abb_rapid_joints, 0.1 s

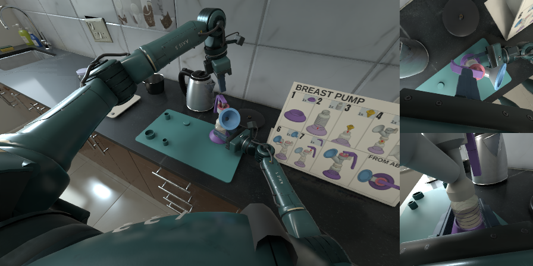R joints 29 -4 -25 60 -90 38 -83, 591 96 54, 48 87 -13, 88 -48 -1, 47. L joints 85 20 -66 61 -101 93 -20, 619 114 237, 15 -22 -97, -85 -53 -1, 0. Torso joints 459. Base. Head 19 46. Camera 106 25 528, 66 23 -72, 33 -95 0
T_ROB_R: MoveAbsJ [29.1,-3.6,-25.2,59.8,-90.4,38.0,-83.4], vmax, fine, tool0;
T_ROB_R: g_MoveTo 47.0;
T_ROB_L: MoveAbsJ [84.9,20.3,-65.8,61.0,-100.8,92.5,-20.0], vmax, fine, tool0;
T_ROB_L: g_MoveTo 0.0;
Set_torso [458.6];
Set_base [0.0,0.0,0.0];
Set_head [19.0,45.9];

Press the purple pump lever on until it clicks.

T_ROB_R: g_MoveTo 37.8;
T_ROB_L: MoveAbsJ [85.8,18.5,-66.6,58.7,-100.9,94.0,-20.0], vmax, fine, tool0;
Set_base [-0.1,0.1,0.0];
